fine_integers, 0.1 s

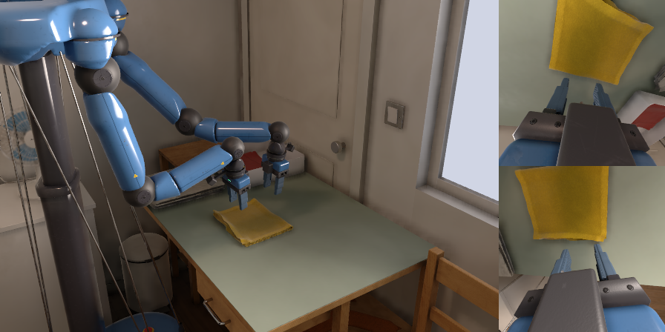R 461 -44 153, 8 21 -97, 49 -86 -14, 46. L 600 39 154, -7 12 -99, -49 86 14, 49. Base. Camera 259 -1512 949, 15 90 -41, 98 -17 -2
46088,-4380,15333,-28605,-7350,-1974,4647,60022,3943,15356,7957,-29934,-2095,4865,0,0,0

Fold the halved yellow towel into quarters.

46025,-4471,15354,-28598,-7349,-1985,4647,59951,3850,15403,7961,-29942,-2106,4865,2124,2279,-864
